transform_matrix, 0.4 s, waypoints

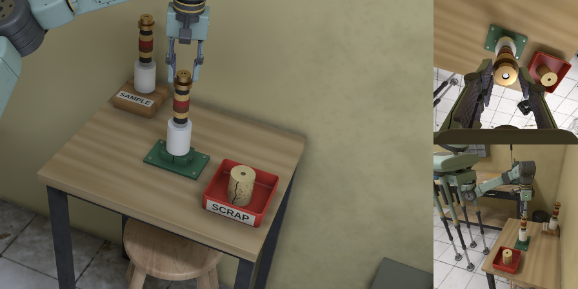R 772 -66 258, 0 0 -100, 57 -82 0, 38. Camera -56 -686 920, 66 41 -64, 59 -80 10
matrix: 0.825 0.566 0.005 0.772 0.566 -0.825 0.001 -0.066 0.004 0.002 -1.000 0.258; gripper: 0.038

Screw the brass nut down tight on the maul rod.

matrix: 0.008 1.000 -0.001 0.772 1.000 -0.008 0.003 -0.066 0.003 -0.001 -1.000 0.259
